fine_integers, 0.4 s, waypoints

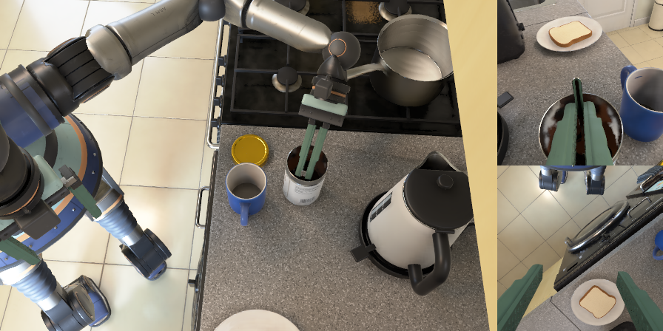R 342 64 364, 0 0 -100, 0 100 0, 80. L 416 445 120, 42 -73 -54, -87 -49 0, 7. Camera 635 120 944, -33 28 -90, 66 75 -1
34164,6368,36430,-11,31404,26,8000,41600,44473,12036,20764,-12123,11338,691

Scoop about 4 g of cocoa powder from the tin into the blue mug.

34166,6341,36436,-12,31406,32,8000,41406,44799,11391,22800,-13323,8739,544
